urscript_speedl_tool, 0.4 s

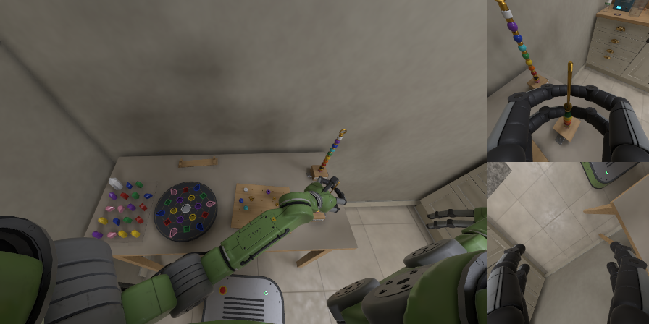R 645 593 158, 0 100 0, -83 0 56, 126, tips 18 -74 147, 18 74 147, -18 74 147, -18 -74 147. L 309 605 308, 70 53 47, 56 0 -83, 0, tips 18 8 131, 18 -5 131, -18 -12 131, -18 12 131. Base. Camera 812, 0 81 58, 100 0 0

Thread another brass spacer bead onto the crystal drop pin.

speedl(in_tool([0.000, 0.000, 0.000, 0.00, 0.00, 0.00]), a=5) # right
rq_move(0) # right
set_thumb([0.000, 0.000, 0.000]) # right
set_index([0.000, 0.000, 0.000]) # right
set_middle([0.000, 0.000, 0.000]) # right
set_ring([0.000, 0.000, 0.000]) # right
speedl(in_tool([-0.019, 0.000, 0.012, 0.00, 0.00, 0.00]), a=5) # left
rq_move(255) # left
set_thumb([0.000, 0.008, 0.000]) # left
set_index([0.000, -0.010, 0.001]) # left
set_middle([0.000, -0.009, 0.000]) # left
set_ring([0.000, 0.008, 0.001]) # left
set_base([0.000, 0.000, 0.000])
